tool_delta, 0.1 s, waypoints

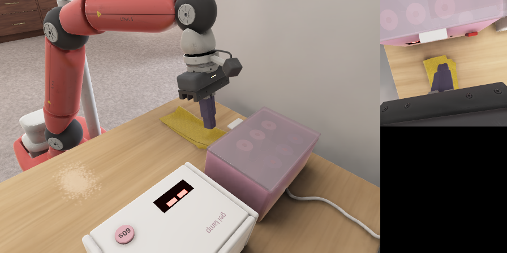R 65 327 434, 21 96 -19, -65 -1 -76, 0. Camera 1147, 4 62 79, 100 -7 0

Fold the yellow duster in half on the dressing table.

R510503533500514502501
